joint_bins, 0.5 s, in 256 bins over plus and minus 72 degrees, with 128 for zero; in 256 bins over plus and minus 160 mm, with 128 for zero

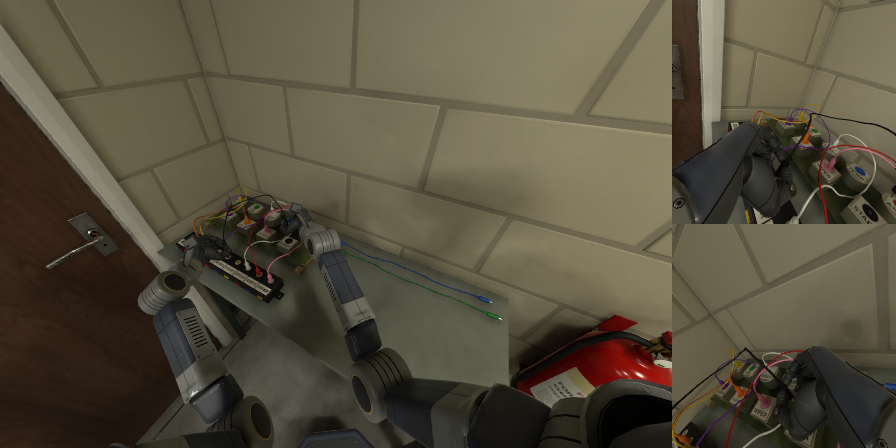R joints -36 41 18 64 -3 -34 62, 685 117 142, 38 80 -47, 91 -42 3, 1, tips 18 35 106, 19 57 107, 6 45 65, -10 42 58, -22 42 52. L joints -22 23 53 97 21 -55 19, 611 285 126, 63 -52 -58, -70 -70 -14, 2, tips 19 -34 106, 19 -57 108, 7 -45 64, -10 -42 57, -22 -41 52. Torso joints 605. Base. Camera 117 -6 624, 75 -6 -66, -8 -100 0

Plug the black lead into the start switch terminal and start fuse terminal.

129 124 128 119 132 142 126 0 128 128 128 128 128 128 128 128 128 128 128 128 128 128 128 127 119 128 117 140 144 121 0 128 128 128 128 128 128 128 128 128 128 128 128 128 128 128 128 128 128 128
